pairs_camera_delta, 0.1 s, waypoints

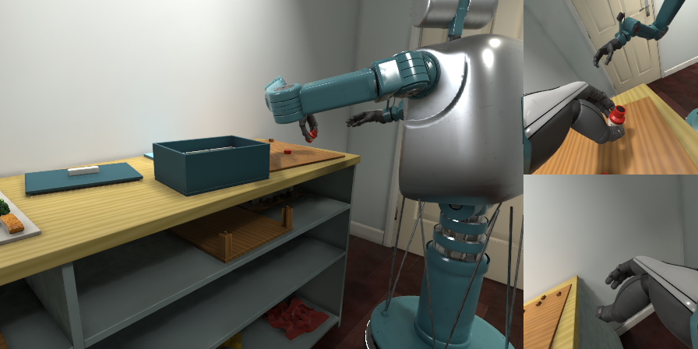R 394 -221 1456, -90 43 1, -12 -27 96, 47, tips 15 16 124, 24 78 125, 7 78 125. L 183 -147 1256, 29 94 17, -57 32 -76, 27, tips 15 -26 124, 24 -68 126, 7 -68 126. Base. Camera 1068, 2 -96 -27

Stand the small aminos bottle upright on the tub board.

R: position x=+0 y=-1 z=+1 rotation rx=+0.3 ry=+0.3 rz=-0.2 grip=+1 thumb thumb_x=+0 thumb_y=+0 thumb_z=+0 index index_x=+0 index_y=+0 index_z=+0 middle middle_x=+0 middle_y=+0 middle_z=+0 | L: position x=+1 y=+5 z=+1 rotation rx=-5.3 ry=-0.9 rz=-8.4 grip=-4 thumb thumb_x=+0 thumb_y=-3 thumb_z=+0 index index_x=+0 index_y=+3 index_z=-1 middle middle_x=+0 middle_y=+2 middle_z=-1 | base forward=+0 left=+0 turn_left=+0.0
